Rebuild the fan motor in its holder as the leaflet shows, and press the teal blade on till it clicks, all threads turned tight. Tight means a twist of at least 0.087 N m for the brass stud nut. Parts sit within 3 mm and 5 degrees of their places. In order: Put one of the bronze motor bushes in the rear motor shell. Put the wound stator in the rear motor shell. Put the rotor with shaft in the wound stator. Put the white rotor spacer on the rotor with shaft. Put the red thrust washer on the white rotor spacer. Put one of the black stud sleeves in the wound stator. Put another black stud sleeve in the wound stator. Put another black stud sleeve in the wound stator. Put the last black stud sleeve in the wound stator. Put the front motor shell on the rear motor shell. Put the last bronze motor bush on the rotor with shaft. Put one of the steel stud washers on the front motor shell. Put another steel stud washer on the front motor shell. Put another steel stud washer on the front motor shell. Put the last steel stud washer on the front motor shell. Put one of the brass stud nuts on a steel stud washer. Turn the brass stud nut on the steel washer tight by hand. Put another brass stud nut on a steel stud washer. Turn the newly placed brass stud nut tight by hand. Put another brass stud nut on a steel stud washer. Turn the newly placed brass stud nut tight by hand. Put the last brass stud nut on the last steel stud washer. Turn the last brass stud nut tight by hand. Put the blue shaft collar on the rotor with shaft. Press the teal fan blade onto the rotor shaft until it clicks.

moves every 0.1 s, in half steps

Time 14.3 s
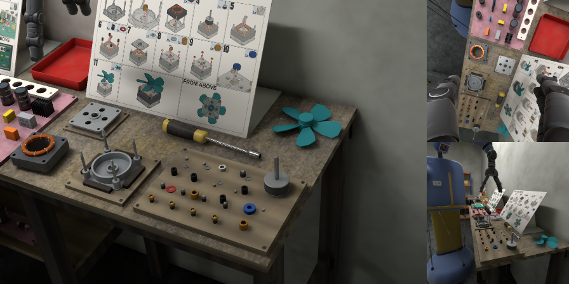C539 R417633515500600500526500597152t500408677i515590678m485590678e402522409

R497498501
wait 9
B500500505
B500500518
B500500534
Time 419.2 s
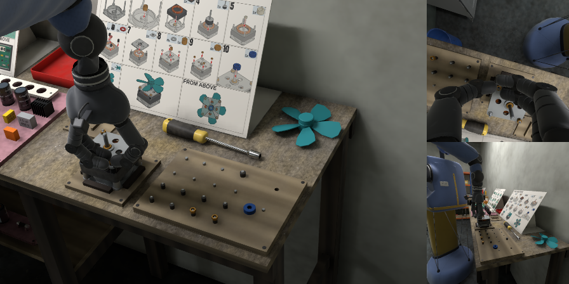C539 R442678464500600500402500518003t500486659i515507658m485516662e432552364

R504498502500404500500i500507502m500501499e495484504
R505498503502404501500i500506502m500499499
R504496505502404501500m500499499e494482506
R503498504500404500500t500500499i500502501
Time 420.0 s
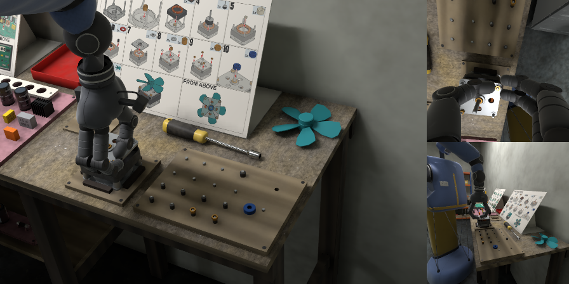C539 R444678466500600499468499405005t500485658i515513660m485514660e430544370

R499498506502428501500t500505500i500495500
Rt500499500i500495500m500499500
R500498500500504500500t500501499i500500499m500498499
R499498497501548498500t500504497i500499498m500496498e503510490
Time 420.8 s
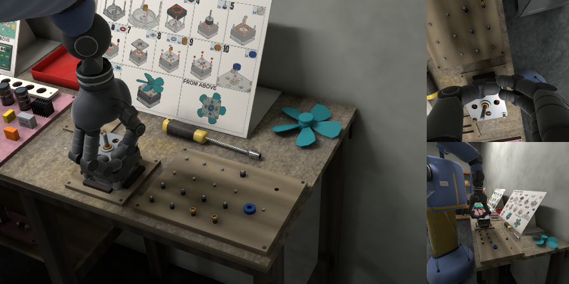C539 R444678464500600500424500435000t500493655i515506658m485512660e430546367

R493496501498594499500m500492497
R493498501498596499500t500502499i500497499e506520489
R494498503500596500500m500492496
R494498503500596500500t500502499
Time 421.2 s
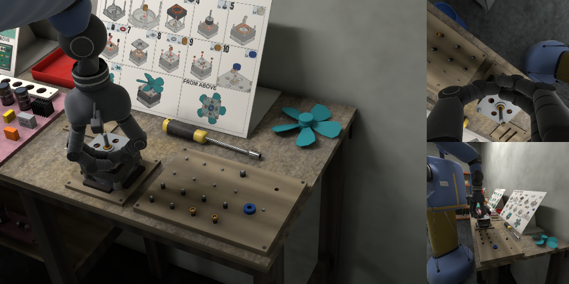C539 R442678464500600501400500500000t500493656i515505658m485511661e431551365

R495498504498594499500t500499501i500500501m500494498e507518495
R495498504498588499500t500497502i500502501m500497498
R495498504498574499500
Rt500496502i500503501m500498499
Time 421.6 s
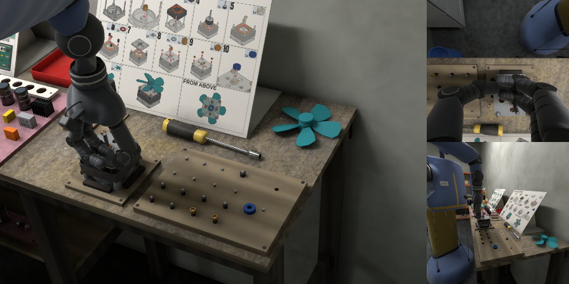C539 R441678465500600500416500555000t500492656i515507659m485512661e433554364

R500498500500496500500t500494502i500506501m500501499
R503498499500452500500t500492502i500508501m500503499e496490500
R503500499500420500500t500492502m500504499
R504498502500408500500e494486506
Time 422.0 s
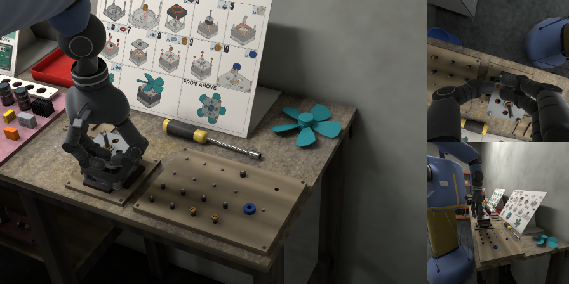C539 R442678464500600500403500526007t500485658i515514660m485514660e432552364

R504498502500406500500t500498500
R504496502500406500500e495484509
R505496503500406500500
R504496505500406500500
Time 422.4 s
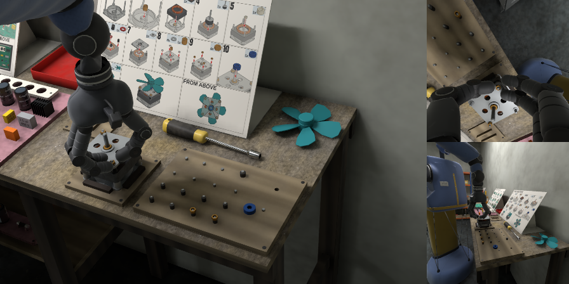C539 R444678465500600500414500449010t500483658i515515660m485516660e431548366

R502500505500412500500e497486510
R500498504500446500500
R499496502500480500500
hold
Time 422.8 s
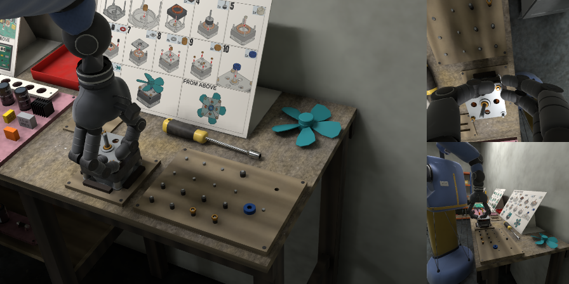C539 R444678465500600500436500424010t500483658i515515660m485516660e430546368

hold
R496498500500530500500
R496498500500554500500t500505501i500496500m500496500
R496498500500540500500i500495500m500495500
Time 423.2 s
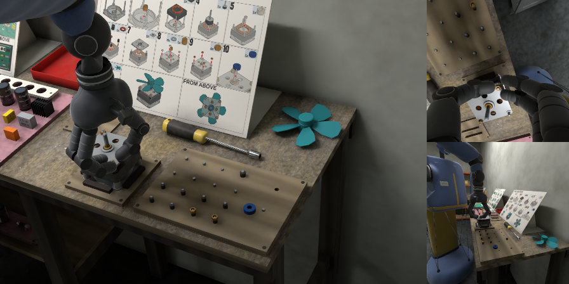C539 R444678465500600500419500441007t500485659i515514660m485514660e431548367

Rt500505500i500495500m500495500
Rt500504500i500495500m500495500
R497498501500504500500t500500499i500500499m500499499
R497498501498522499500t500506495i500496497m500494496e501502498
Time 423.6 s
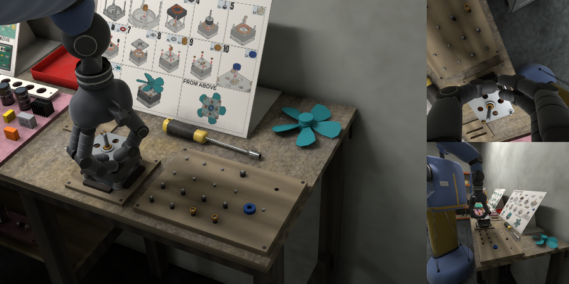C539 R443678464500600500416500446001t500487659i515509659m485512661e431548366

R496498500498540499500t500512491i500492494m500489492
R495498502500550500500t500516489i500488493m500485491
R495498502500552500500i500491495
R493498501500550500500t500517489i500494497m500482490e502510496
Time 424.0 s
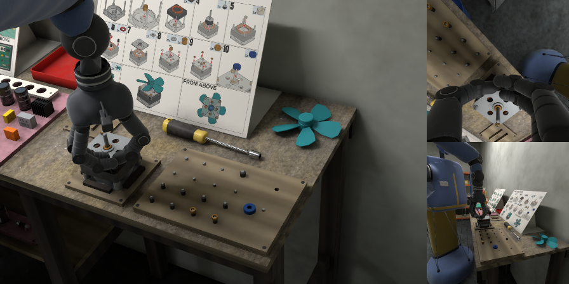C539 R443678464500600500402500479000t500488658i515501655m485513661e432550365

R493498501498548499500i500495498
R495498502498530499500
Ri500494497m500481489
hold
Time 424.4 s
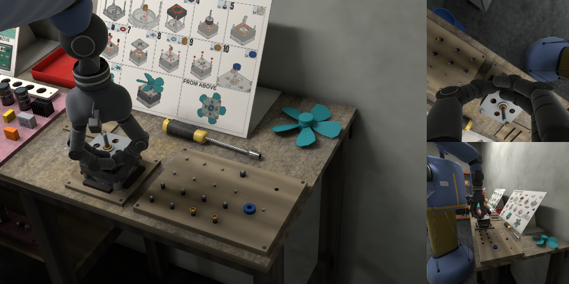C539 R443678464500600500400500497000t500489659i515501656m485513661e432550365

hold
R496498503500514500500
R495498502500528500500
R495498502500534500500
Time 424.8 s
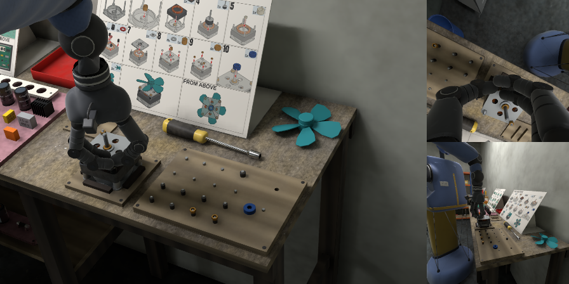C539 R442678464500600500400500508000t500489659i515501656m485513661e432551364

R495498504498534499500
R495498504498534499500
R495498504501532498500e500506496
R496498503501520498500
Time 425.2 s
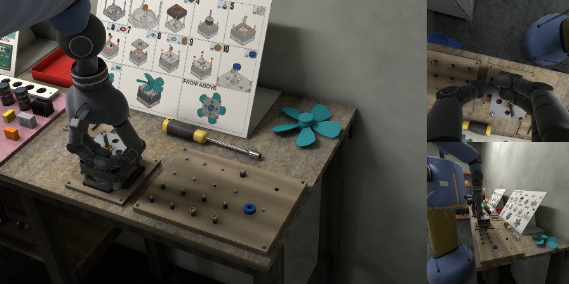C539 R442678464500600500406500534000t500489659i515501656m485513661e432553364

hold
hold
R498498504500512500500
R496498503500526500500
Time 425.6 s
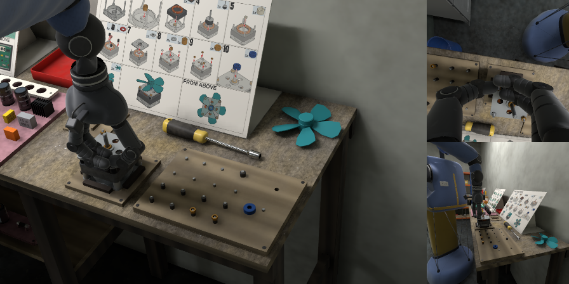C539 R442678464500600500409500541000t500489659i515501656m485514661e432553364

R495498504500532500500
R495498504500528500500
R498498504500518500500
Rt500517489m500480488
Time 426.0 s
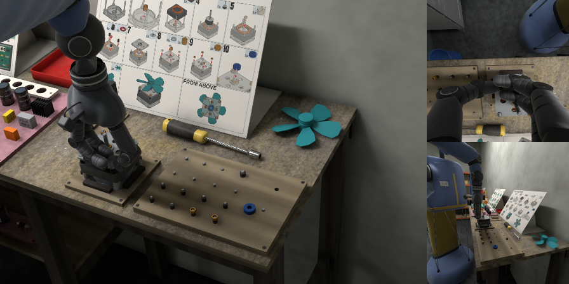C539 R441678464500600500417500555000t500489659i515501656m485514661e433554363

hold
hold
Rt500509495i500497499m500489495
Rt500500499i500499500m500499500
Rt500498500i500501500m500501500
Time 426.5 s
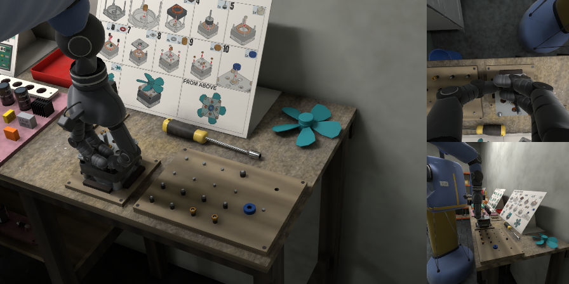C539 R441678464500600500417500555000t500489659i515501656m485514662e433554363

Rt500497500i500503500m500503500
Rt500496500i500505500m500505500
R497498501t500495500i500511502m500504499
Ri500511503m500501499
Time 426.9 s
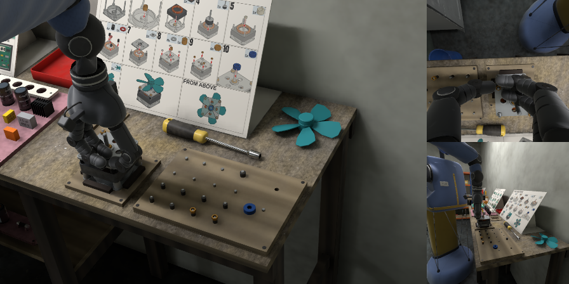C539 R441678464500600500417500555007t500483659i515508657m485518661e433555363

Ri500509503m500499499
Ri500505502
Ri500503501
Ri500502501
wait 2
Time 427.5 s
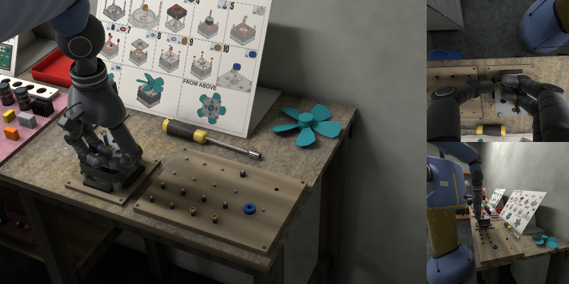C539 R441678464500600500417500555012t500482659i515516660m485517661e433555363

R499480502
R502466501498496499500
R513468493498486499500e489478492
R527480488500476500500e489486487
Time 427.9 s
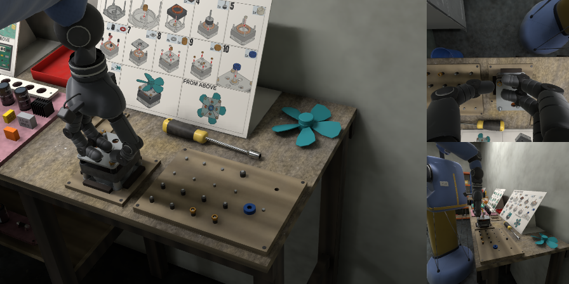C539 R443674464500600500414500551012t500482659i515516660m485517661e431551363

R544496478500462500500e492496485
R556508472500450500500e495504484
R563514468500446500500e497508485
R565514469500444500500e499508486
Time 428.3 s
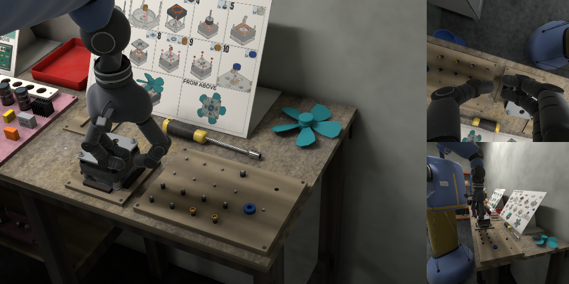C539 R453674459500600500403500525012t500482659i515516660m485517661e430551360

R565512469500442500500e499504490
R563512468501442498500e499504493
R559512471501446498500e500504496
R554512472499452497500
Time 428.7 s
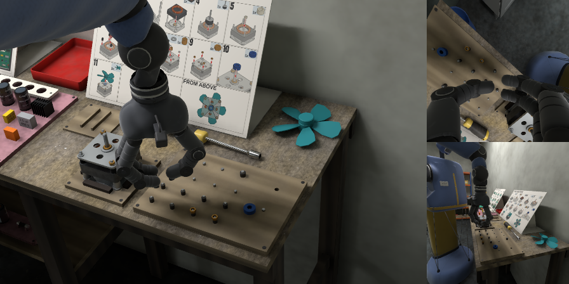C539 R469678451499600500403499478012t500482659i515516660m485517661e429551358

R544512478499460497500
R535510482501468498500
R523512487500476500500
R514516492498484499500
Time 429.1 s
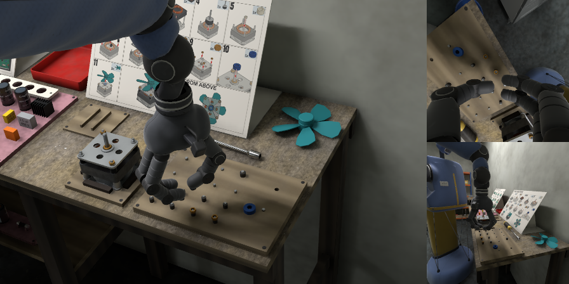C539 R477681447499600500411499454012t500482659i515516660m485517661e430552358

R508514498499492497500
R502512501
R500508500
R497506501500500500500
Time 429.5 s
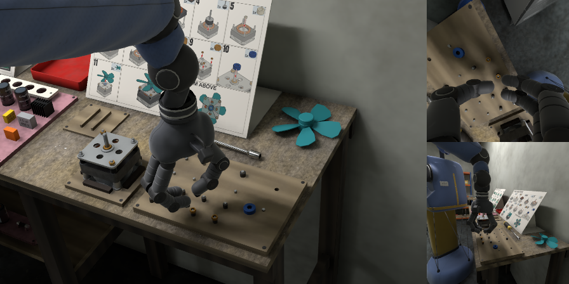C539 R478684446500600500413500451012t500482659i515516660m485517661e431553359

R497502501
R497502501
hold
hold
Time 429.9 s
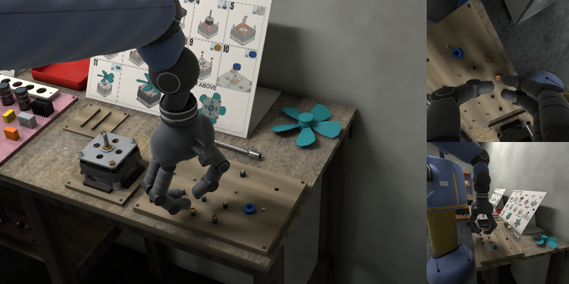C539 R478685446500600500413500451012t500482659i515516660m485517661e431554359

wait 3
R498508504
R498516504
R498518504
R499512502
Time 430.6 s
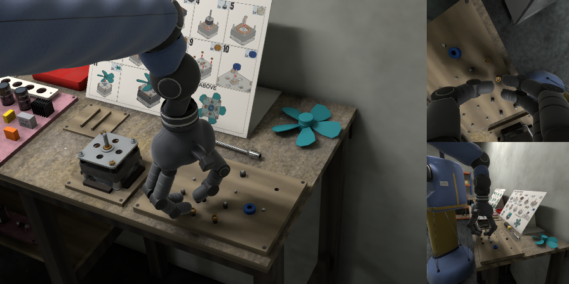C539 R478688446500600500413500451012t500482659i515516660m485517661e432556359

R497508501
R497504501
R497502501
R499500502
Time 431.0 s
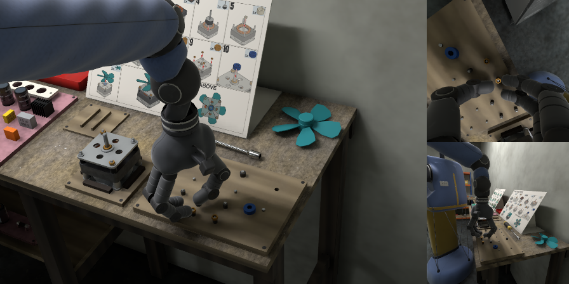C539 R478690446500600500413500451012t500482659i515516660m485517661e432557359

R498500504t500506499i500495500m500494499
Re502498505
Ri500495500
Rt500504500i500495500m500495500
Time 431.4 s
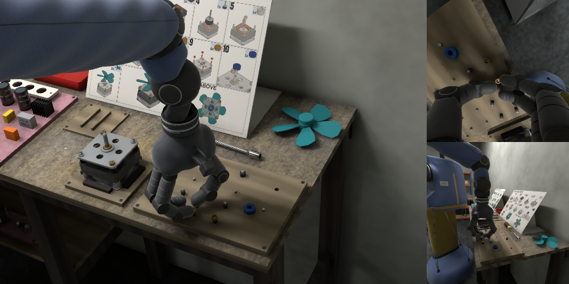C539 R478691446500600500413500451003t500487659i515512661m485511660e432556360

Rt500498500i500500499m500495500
Rt500500499i500498499m500501500
Rt500501498i500497498m500501499
hold
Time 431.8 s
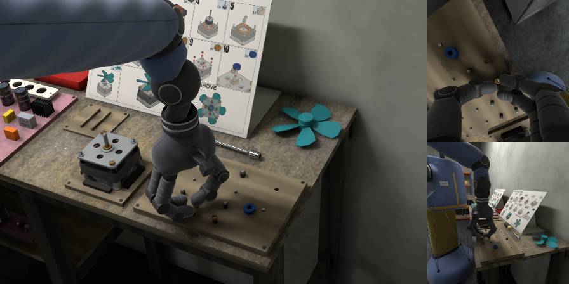C539 R478691446500600500413500451002t500486658i515512660m485510660e432556360

Rt500502499m500499500
Rm500499500
hold
hold
R497488501i500496498
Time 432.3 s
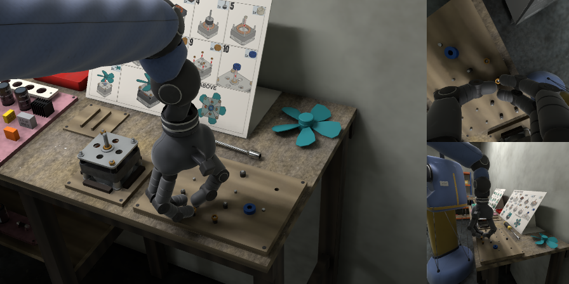C539 R478691446500600500413500451001t500487658i515512661m485509659e432556360

R496476503
R493466510500504500500
R487462520500512500500
R474464540500522500500
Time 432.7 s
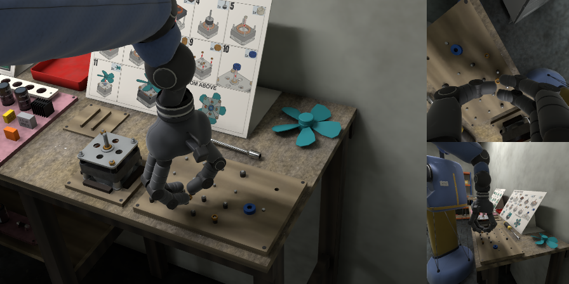C539 R477685448500600500411500454001t500486658i515512661m485509659e431554360

R461468559498532499500
R452470572498540499500
R447470576500544500500e511494542
R447470576499544502500
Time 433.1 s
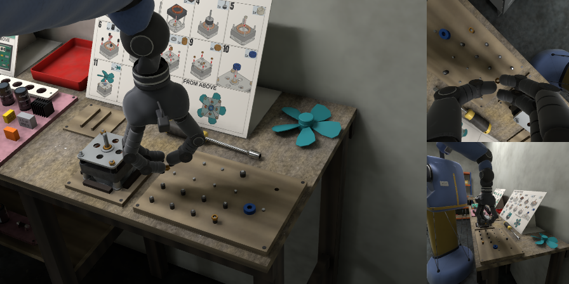C539 R466678464501600500401500485001t500486658i515512661m485509659e433552367

R447470576499544502500
R452474572500542500500
R456478565500538500500
R463480555502532501500e508498536
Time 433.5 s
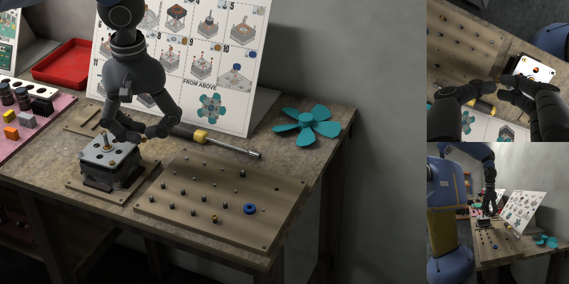C539 R457673477500600500401500512001t500486658i515512661m485509659e435551377

R468486546500526500500
R475494534500520500500
R481502526500514500500
R489508517502508501500
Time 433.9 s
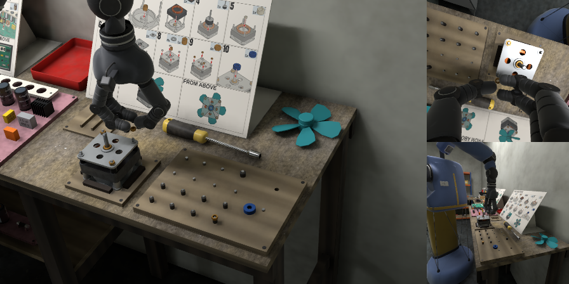C539 R451672485500600500404500529001t500486658i515512661m485509659e436551383

R493510510502504501500
R496508503
R499504502
R499504502
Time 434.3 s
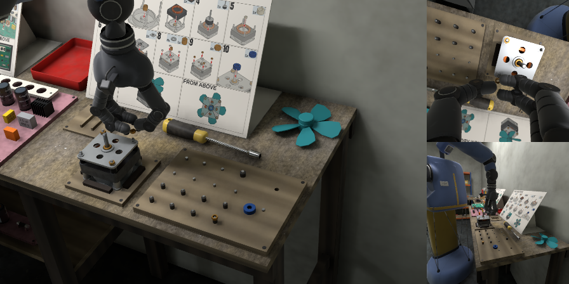C539 R451674486500600500404500530001t500486658i515512661m485509659e437552384

hold
R496500503
hold
hold
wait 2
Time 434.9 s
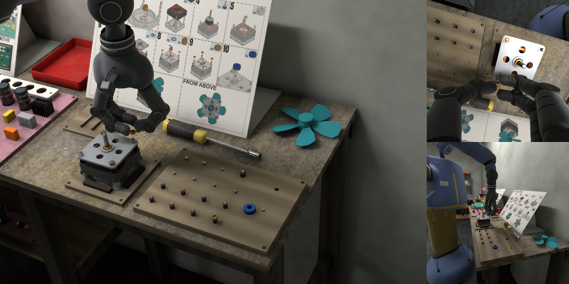C539 R451675486500600501404500530001t500486658i515512661m485509659e437553384

R497500496
R498502492
R497502494
R496504498
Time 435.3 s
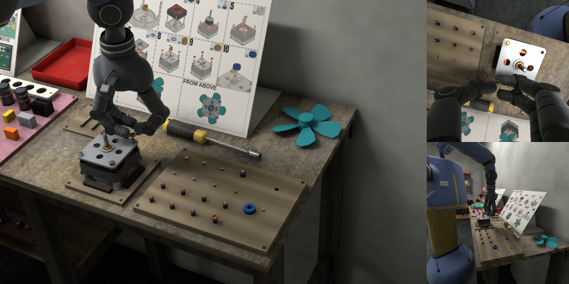C539 R451675484500600501404500530001t500486658i515512661m485509659e437553383

hold
R499502502
hold
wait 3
R498498504
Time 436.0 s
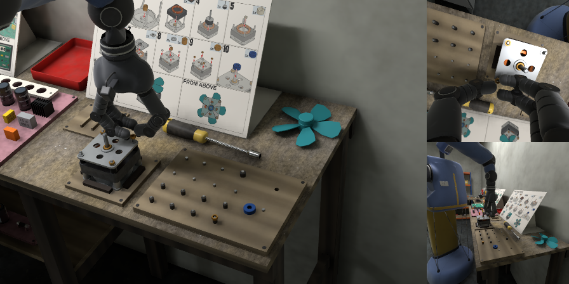C539 R451676484500600501404500530001t500486658i515512661m485509659e438554383

R498500504
R496502503498500499500
R497502501
R499502502
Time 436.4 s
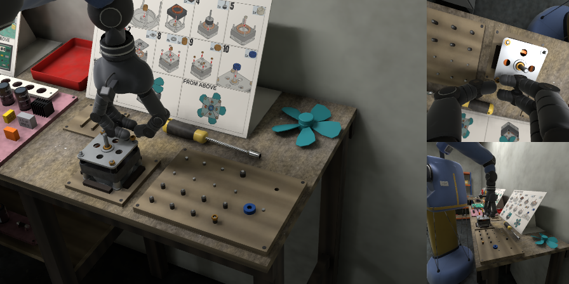C539 R451677484500600500404500530001t500486658i515512660m485509659e438554384

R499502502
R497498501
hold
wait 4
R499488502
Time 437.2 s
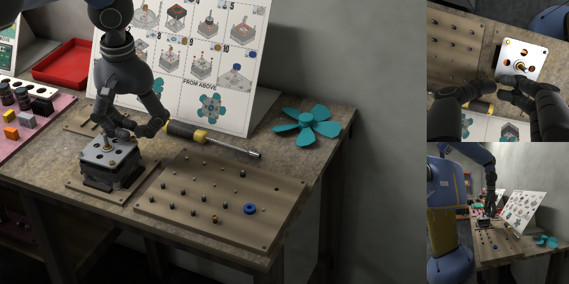C539 R451677484500600500404500530001t500486658i515512661m485509659e438554384

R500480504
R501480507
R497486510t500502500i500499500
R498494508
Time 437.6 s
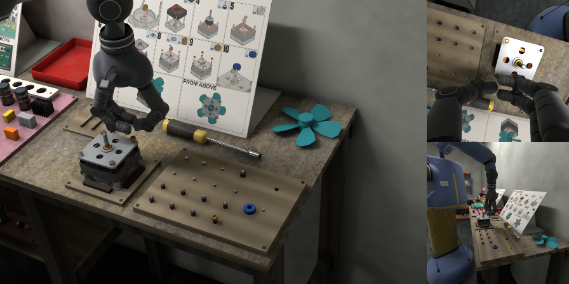C539 R451674486500600500404500530000t500489657i515508659m485509659e437553384

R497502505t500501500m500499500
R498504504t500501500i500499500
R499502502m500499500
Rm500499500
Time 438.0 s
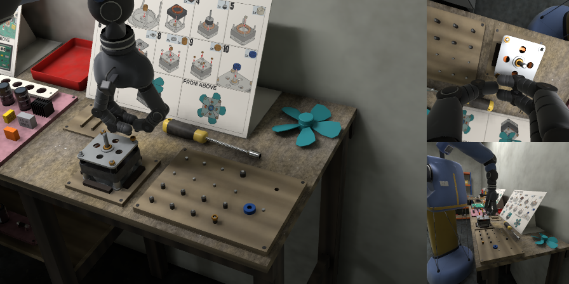C539 R451675486500600500404500530000t500490657i515508659m485508659e438553385

Ri500499500
Rm500499500
Rt500501500
hold
Ri500499500
Rm500499500
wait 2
Rt500498500i500502500m500502500
Rt500495501i500506501m500506501
Rt500492501i500509501m500509501
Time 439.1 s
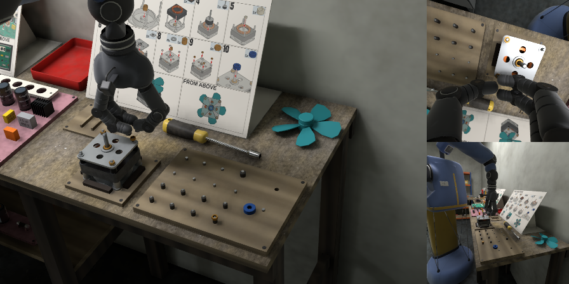C539 R451675486500600500404500530000t500488658i515510660m485510660e438553385

Ri500508501
hold
hold
hold
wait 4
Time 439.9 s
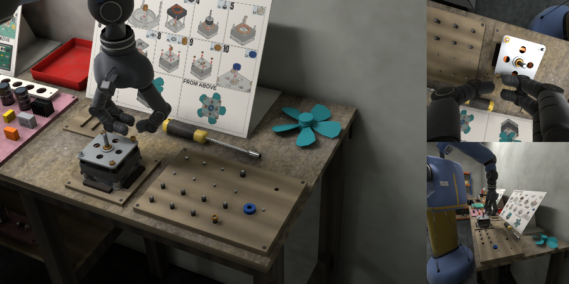C539 R451675486500600500404500530010t500483658i515516660m485516660e438553385

R498500495
R500502488
R499504490
R499508497
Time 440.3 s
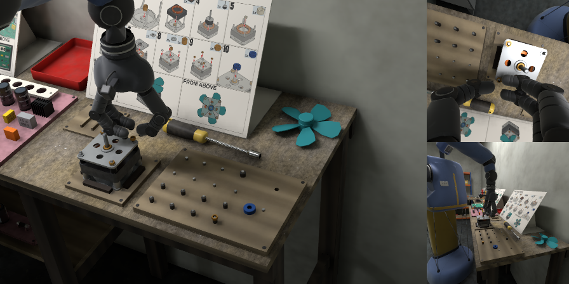C539 R451676484500600500404500530010t500483658i515516660m485516660e438554383

R497508501
R498504504
R499502502
hold
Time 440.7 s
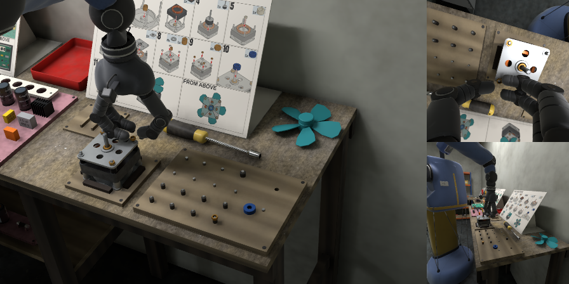C539 R451678484500600500404500530011t500483658i515516660m485516660e438555383

hold
R497498501t500505500i500495500m500496500
Rt500506500m500495500
Ri500495500m500495500
Rt500504500i500500499m500495500
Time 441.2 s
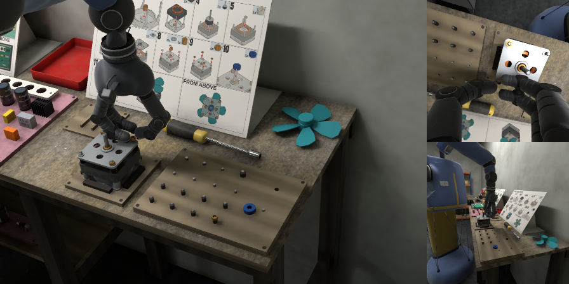C539 R451678484500600500404500530002t500488658i515514661m485512660e438555383

Rt500504500i500500499m500495500
Rt500500499i500497498m500499499
Rt500501497i500494497m500499498
Rt500504496i500491496m500497497
